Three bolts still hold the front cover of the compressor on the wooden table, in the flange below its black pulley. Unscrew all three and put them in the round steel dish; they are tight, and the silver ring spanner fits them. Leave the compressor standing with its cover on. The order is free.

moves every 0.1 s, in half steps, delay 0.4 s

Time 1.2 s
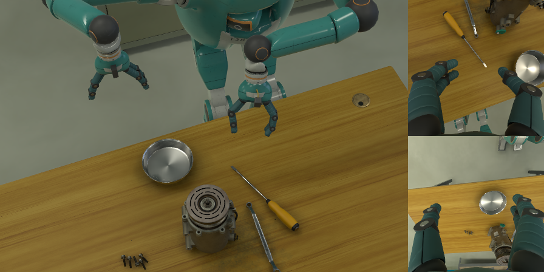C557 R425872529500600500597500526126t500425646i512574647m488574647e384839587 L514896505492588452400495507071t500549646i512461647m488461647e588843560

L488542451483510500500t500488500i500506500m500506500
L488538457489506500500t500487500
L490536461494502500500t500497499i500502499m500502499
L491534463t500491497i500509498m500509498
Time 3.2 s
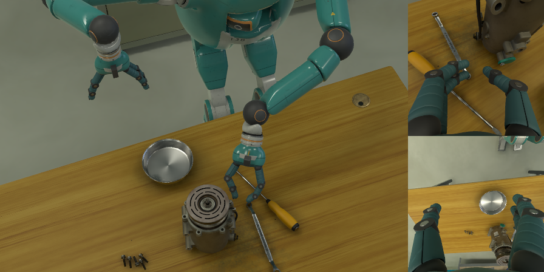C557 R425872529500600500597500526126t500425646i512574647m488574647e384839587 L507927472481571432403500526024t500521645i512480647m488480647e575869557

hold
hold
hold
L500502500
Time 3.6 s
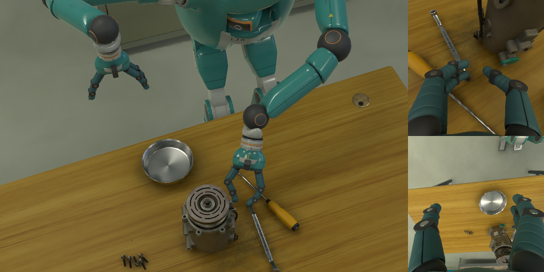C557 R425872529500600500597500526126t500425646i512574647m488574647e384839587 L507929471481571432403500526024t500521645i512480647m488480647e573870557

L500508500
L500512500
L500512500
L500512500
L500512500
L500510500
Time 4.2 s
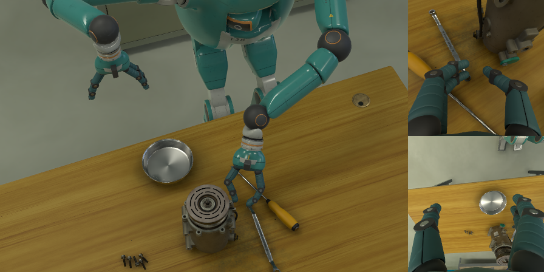C557 R425872529500600500597500526126t500425646i512574647m488574647e384839587 L507930471481571432404500527024t500521645i512480647m488480647e573871557

L500510500
L500510500
L500512500
L500500500
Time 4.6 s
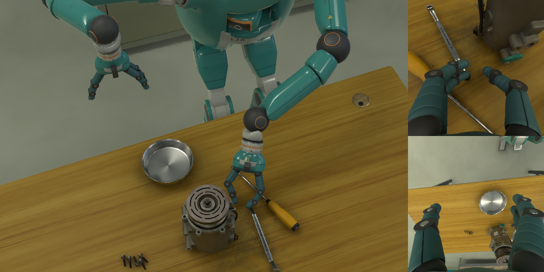C557 R425872529500600500597500526126t500425646i512574647m488574647e384839587 L506933471481571432404500527024t500521645i512480647m488480647e573873558

Lm500499501
hold
Lm500499500
hold
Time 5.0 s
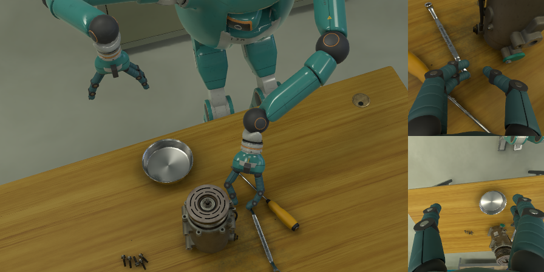C557 R425872529500600500597500526126t500425646i512574647m488574647e384839587 L506934471481570431404500527023t500521645i512480647m488481646e573873558

Lm500499500
L496502506
L485504518500504500500
L475506531500508500500
L471508536500508500500
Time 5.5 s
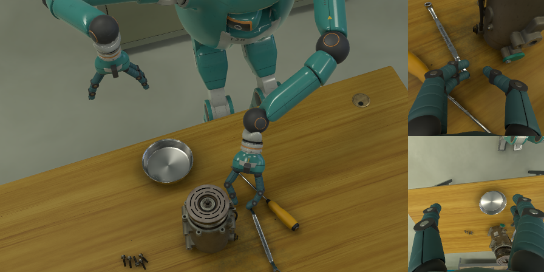C557 R425872529500600500597500526126t500425646i512574647m488574647e384839587 L506934471481571432404500527024t500521645i512480647m488480646e573873558

L470508539500508500500
L470508539500508500500
L470508539503508501500
L470508539503508501500
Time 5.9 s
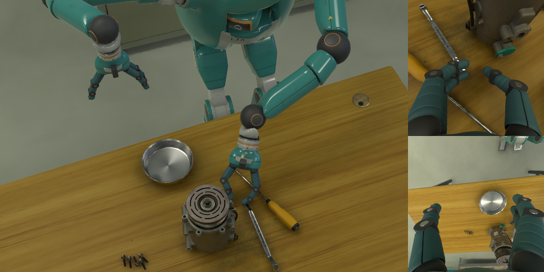C557 R425872529500600500597500526126t500425646i512574647m488574647e384839587 L503934476478570432405500530024t500521645i512480647m488480646e573873558

L470508541502510499500
L471508543500510500500
L474508544501508502500
L478508544503508501500
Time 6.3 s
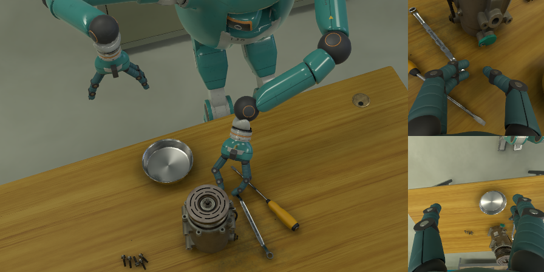C557 R425872529500600500597500526126t500425646i512574647m488574647e384839587 L496934484475570433407500536024t500521645i512480647m488480646e574873558

L481508546502510499500m500499501
L483508547502510499500
L486508548503508501500
L490508548503508501500m500500501
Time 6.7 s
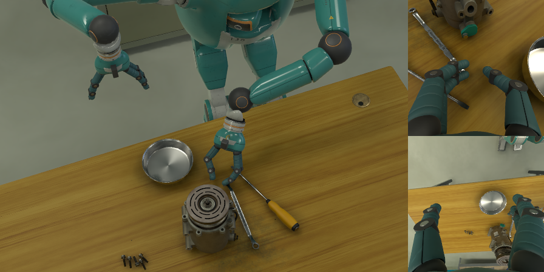C557 R425872529500600500597500526126t500425646i512574647m488574647e384839587 L490934493470570435409500542024t500521645i512480647m488480646e574873558

L493508550500508500500
L491508550500508500500
L490508548503508501500
L491508544503508501500
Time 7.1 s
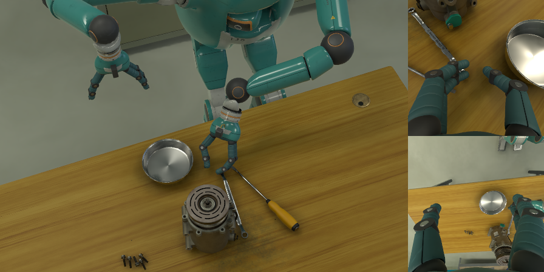C557 R425872529500600500597500526126t500425646i512574647m488574647e384839587 L487934503466570437412500548024t500521645i512480647m488479646e576873558

L494508534
L499508520502502499500
hold
hold
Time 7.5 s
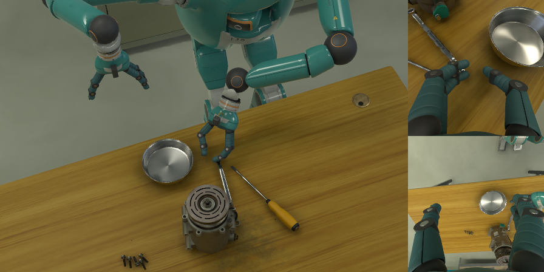C557 R425872529500600500597500526126t500425646i512574647m488574647e384839587 L485934513462570439415500553024t500521645i512480647m488480647e578874558

hold
L502508516
L502508535503502501500
L504508545502504499500
L504508550502504499500
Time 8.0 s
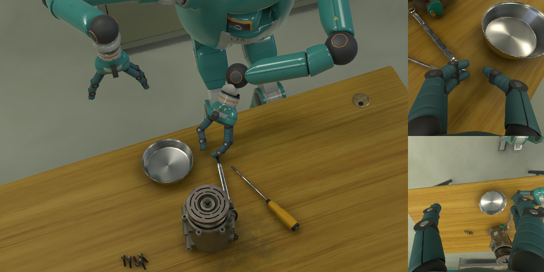C557 R425872529500600500597500526126t500425646i512574647m488574647e384839587 L484934516461570440416500554024t500521645i512480647m488480647e579874558

L504508552502504499500
L504508552503504501500
L504508552503504501500m500498501
L504508550502504499500
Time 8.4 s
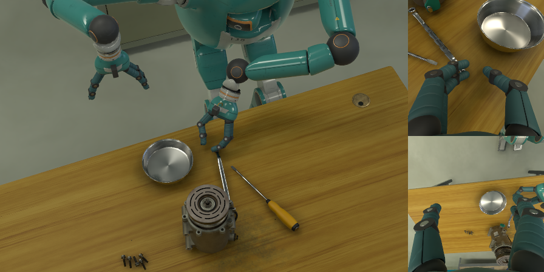C557 R425872529500600500597500526126t500425646i512574647m488574647e384839587 L484933522461570441417500556024t500521645i512480647m488480647e580875558

L505508547502504499500
L503508544503504501500
L502508529
hold
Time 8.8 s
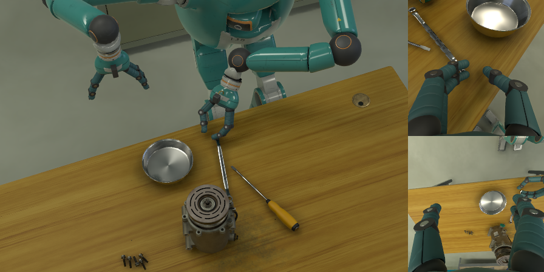C557 R425872529500600500597500526126t500425646i512574647m488574647e384839587 L485933533459570442419500558024t500521645i512480647m488480647e582876559

L501508504502500499500m500499500
hold
hold
L492508507
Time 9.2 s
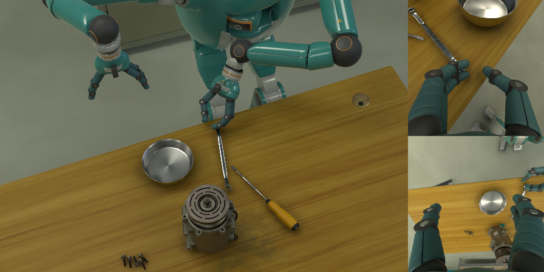C557 R425872529500600500597500526126t500425646i512574647m488574647e384839587 L485933542457570443420500560024t500521645i512480647m488480647e582878559

L485502512
L488482509m500499501
L496460500504498500500
L504458482513492501500m500501500
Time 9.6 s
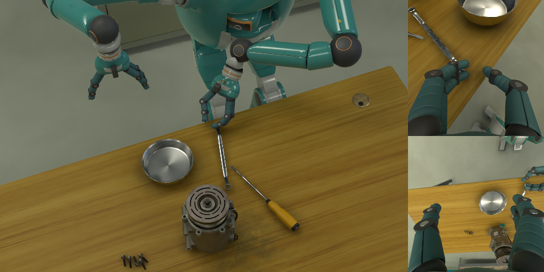C557 R425872529500600500597500526126t500425646i512574647m488574647e384839587 L486933542457571444420500560024t500521645i512480647m488480646e582878559

L507472467524484502500
L509488460529480502500
L510496458529480502500
L510500458529480504500e504490499
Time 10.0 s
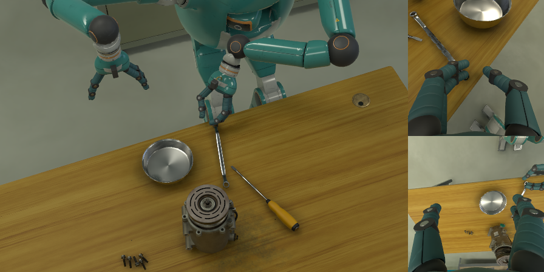C557 R425872529500600500597500526126t500425646i512574647m488574647e384839587 L484929543458572444420499560025t500521645i512480647m488478647e580876558

L510500458531480503500
L510498458530480501500
L510500458529480502500
L510502458529480502500
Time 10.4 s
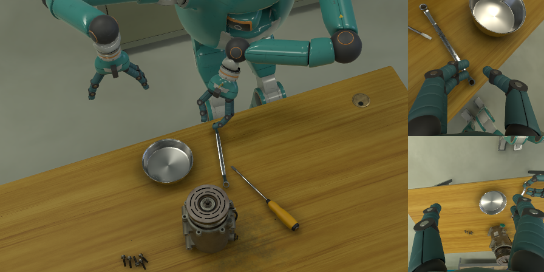C557 R425872529500600500597500526126t500425646i512574647m488574647e384839587 L486926535463581454413487547024t500521645i512480647m488479647e581872558

L510502458529480504500
L510500458529480504500
L510500458529480502500
L510500458529480502500
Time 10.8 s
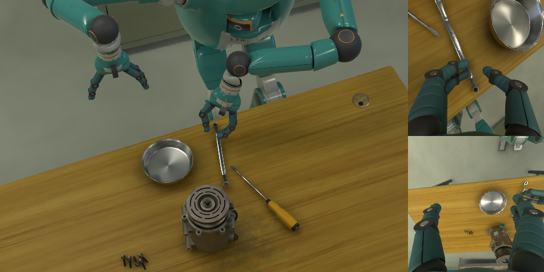C557 R425872529500600500597500526126t500425646i512574647m488574647e384839587 L488926526468589468407477529024t500521645i512480647m488479647e580871558

L511500460529480502500
L509500467522484502500
L506500476515488501500
L502500489
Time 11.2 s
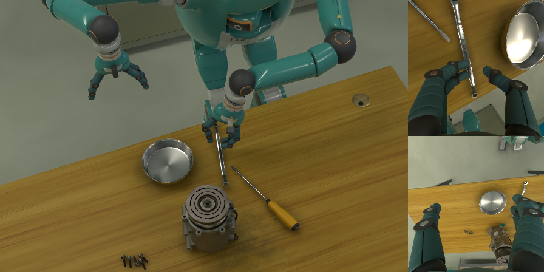C557 R425872529500600500597500526126t500425646i512574647m488574647e384839587 L491927517469594484405470508024t500521645i512480647m488479647e576872557

L500500496502498499500
L500500500500500500500
L500500500
L500504500
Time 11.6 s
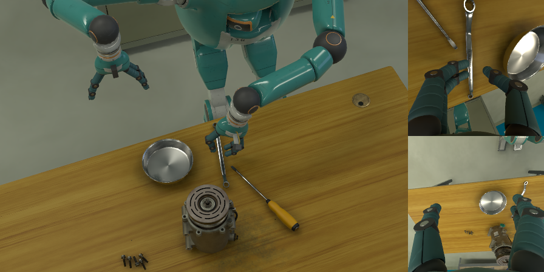C557 R425872529500600500597500526126t500425646i512574647m488574647e384839587 L493927510469595497405469491024t500521645i512480647m488479647e570872558

L502514499
L502526499498498501500
L502530499
L504524499
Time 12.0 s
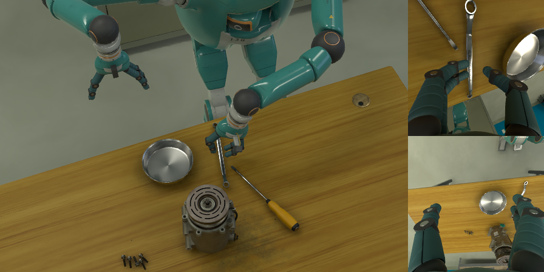C557 R425872529500600500597500526126t500425646i512574647m488574647e384839587 L493927510469595498405469490024t500521645i512480647m488479647e569872558

L502514499
hold
L500500500499500498500
L500500500
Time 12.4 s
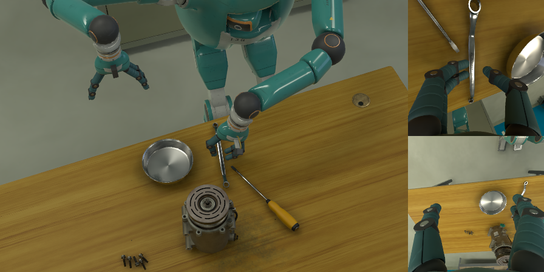C557 R425872529500600500597500526126t500425646i512574647m488574647e384839587 L493931510469595497406469490024t500521645i512480647m488479647e570874558

hold
L500506500
L500510500
L500512500
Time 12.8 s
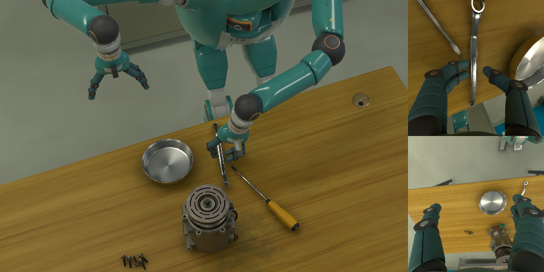C557 R425872529500600500597500526126t500425646i512574647m488574647e384839587 L493933510469595497406469490024t500521645i512480647m488479647e570875558

L500510500
L500510500
L500512500
L500512500
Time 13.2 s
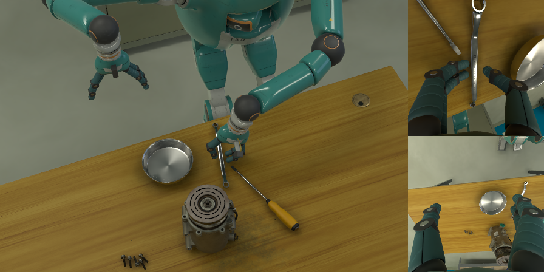C557 R425872529500600500597500526126t500425646i512574647m488574647e384839587 L493934510469595496405469490024t500521645i512480647m488479647e570876558

L500498500
Li500498501
hold
hold
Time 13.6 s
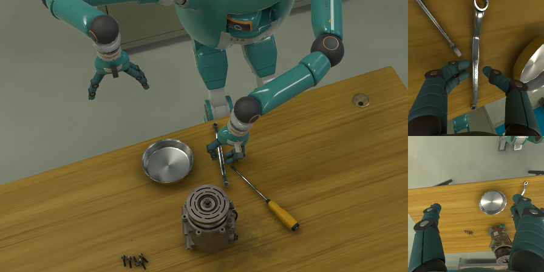C557 R425872529500600500597500526126t500425646i512574647m488574647e384839587 L494936510469595496405469490023t500521645i512481646m488480646e569877558

hold
hold
Lt500496500i500505500m500505500
L500502500
Lt500496500i500506500m500505500
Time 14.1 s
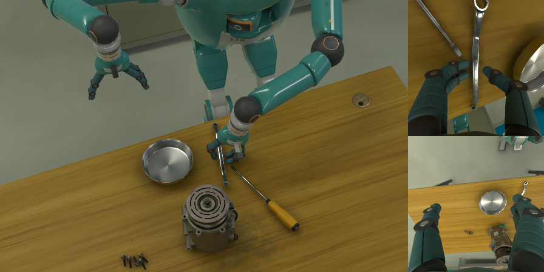C557 R425872529500600500597500526126t500425646i512574647m488574647e384839587 L494936510469595496405469490024t500521645i512480647m488480647e570877558

Lt500496500i500506500m500505500
Lt500496500i500506500m500505500
Lt500496500i500506500m500505500
Lt500496501i500506500m500505500
Lt500496501i500506500m500505500
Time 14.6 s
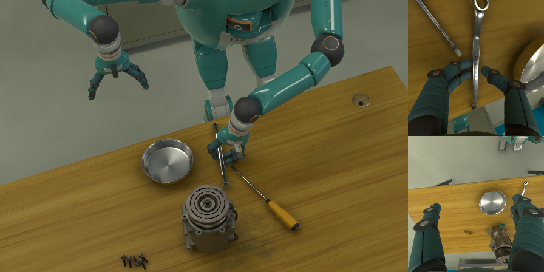C557 R425872529500600500597500526126t500425646i512574647m488574647e384839587 L494936510469595497405469490016t500518645i512484647m488484647e570877558

Lt500501500i500501499m500506500
Lt500497498i500503498m500502499
Lt500493497i500505498m500503498
Lt500492497i500505498
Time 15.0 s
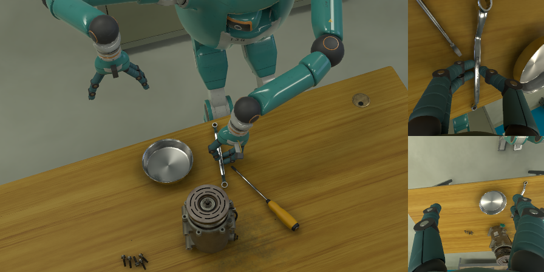C557 R425872529500600500597500526126t500425646i512574647m488574647e384839587 L493936510469595497405469490007t500513646i512490647m488490647e570877558

Lm500503498
L500502500
Lm500503499
L500504500
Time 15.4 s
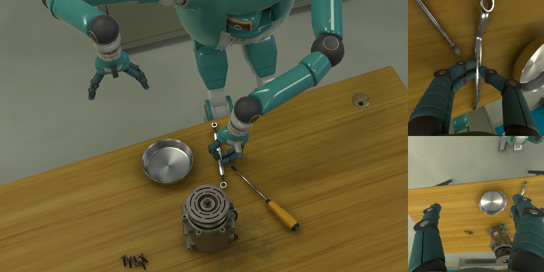C557 R425872529500600500597500526126t500425646i512574647m488574647e384839587 L493936510469595496405469490002t500512645i512493646m488492647e570877558

hold
L500506500
hold
hold
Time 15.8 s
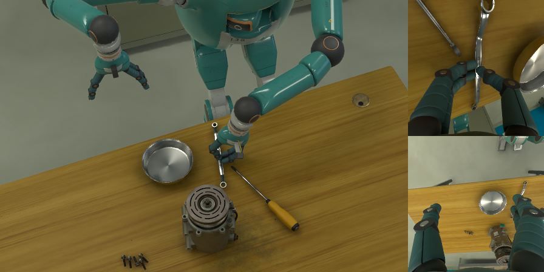C557 R425872529500600500597500526126t500425646i512574647m488574647e384839587 L493936510469595496405469490000t500509644i512495646m488493646e570877558

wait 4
L498504501501500491500
L496504500502500482500
L496504500504500475500
L496504500503500469500
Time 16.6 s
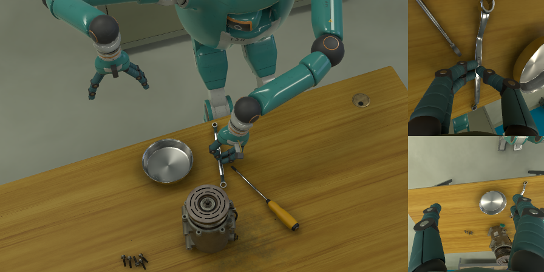C557 R425872529500600500597500526126t500425646i512574647m488574647e384839587 L493936510469595496405469490000t500509644i512495645m488493646e570877558

L496506500504498464500
L496506500505498466500
L497506499503500473500
L498506501501500480500
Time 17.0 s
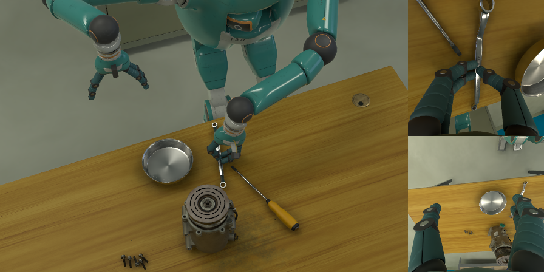C557 R425872529500600500597500526126t500425646i512574647m488574647e384839587 L493936510479598498403479489000t500509644i512495645m488493646e562874558

L501506502500500487500
hold
hold
L497508499
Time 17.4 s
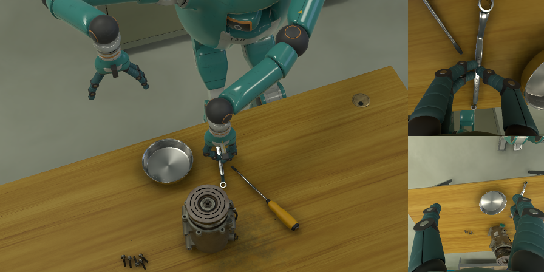C557 R425872529500600500597500526126t500425646i512574647m488574647e384839587 L492936510502600501401502489000t500509644i512495645m488492646e543870563

L494508500501500502500
L491508499501500504500
L491510499501500504500
L489510500
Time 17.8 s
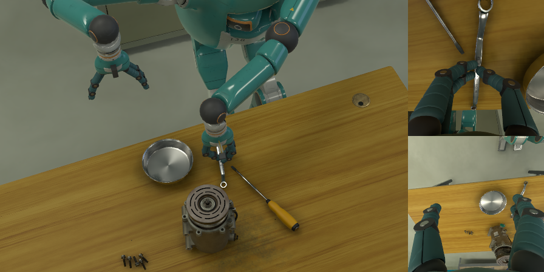C557 R425872529500600500597500526126t500425646i512574647m488574647e384839587 L493935510507600500401507488000t500508644i512495645m488492646e538869565

L490510502501502502500
hold
L496510501501500502500
L498510501
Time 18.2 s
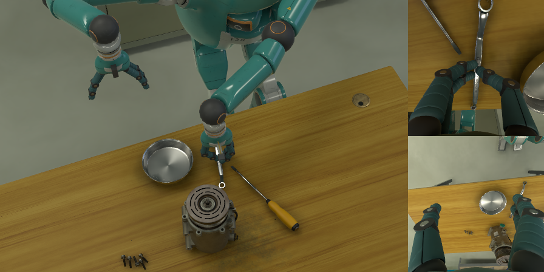C557 R425872529500600500597500526126t500425646i512574647m488574647e384839587 L491936509505600501401505488000t500508644i512495646m488492647e535869567

hold
hold
L498508501t500502501i500498500m500500499
L498506501t500509502i500490501m500493500
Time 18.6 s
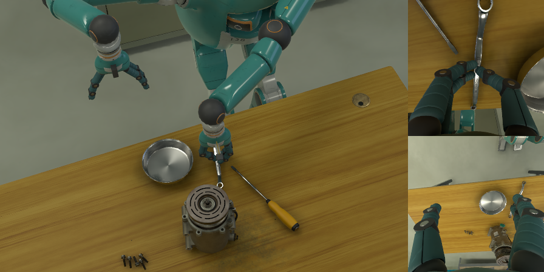C557 R425872529500600500597500526126t500425646i512574647m488574647e384839587 L490936509504600501401504489000t500508643i512495646m488492647e533869568

L499504503t500514502i500485501m500488500
L501502502t500515502i500486501m500488500
L502502506500500506500t500513501m500492500
L502500510499500513500t500505500
L506500515497500520500t500501500i500499500
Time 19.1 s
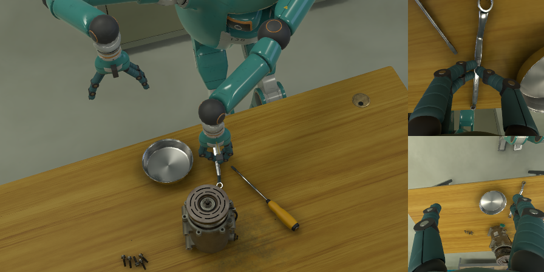C557 R425872529500600500597500526126t500425646i512574647m488574647e384839587 L490936509503600501401503489000t500508643i512493646m488490646e532869568

L505500524497502527500t500498500
L503500531497502533500
L501500532497502537500
L503500531497500537500
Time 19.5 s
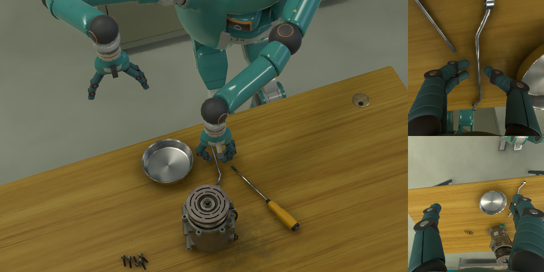C557 R425872529500600500597500526126t500425646i512574647m488574647e384839587 L490936510499600500401499489028t500524645i512479647m488479646e543870563

L503500531499500537500
L500500528497502533500
L499502522498502524500
L501502515499502515500
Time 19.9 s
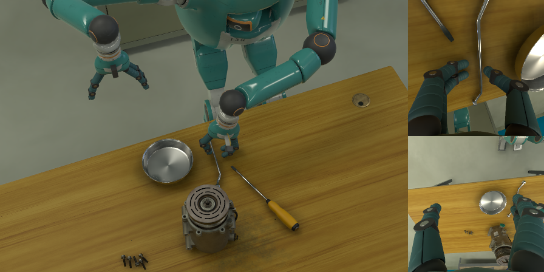C557 R425872529500600500597500526126t500425646i512574647m488574647e384839587 L490936516476597497404475490026t500522645i512479647m488479646e566875558

L500502506501500508500
hold
L498502501500500500500
Li500499501
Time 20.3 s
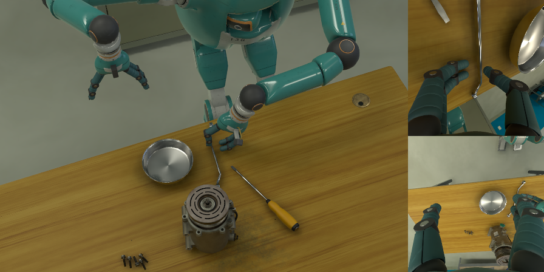C557 R425872529500600500597500526126t500425646i512574647m488574647e384839587 L489935522454588495412453491026t500522645i512479646m488479646e582882560

Li500498501m500499501
L499500496501500497500i500499500
L496500484502496489500t500496499i500502499m500502499
L493500470503492480500t500493498i500506499m500505499
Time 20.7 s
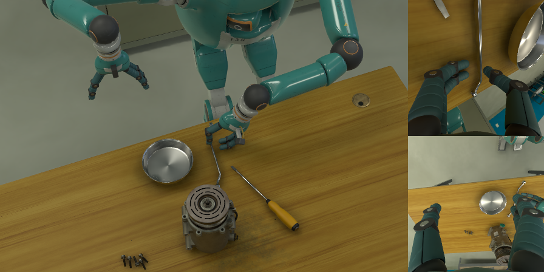C557 R425872529500600500597500526126t500425646i512574647m488574647e384839587 L490935523450587495414450491025t500522645i512480646m488479646e584884560

L491498463503488473500t500491497i500507498m500507498
L491498463503488469500t500493498i500506499
L493500469505492466500t500503502i500498501m500499501
L495504474506494466500
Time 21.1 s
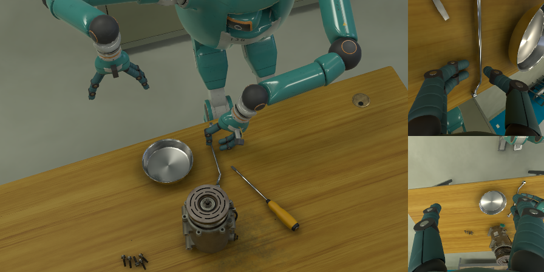C557 R425872529500600500597500526126t500425646i512574647m488574647e384839587 L489935521454589495412454490025t500522645i512480646m488479646e581882560

L497506480506494466500
L496508484504496471500
L497506486502496478500
L501504491503498484500
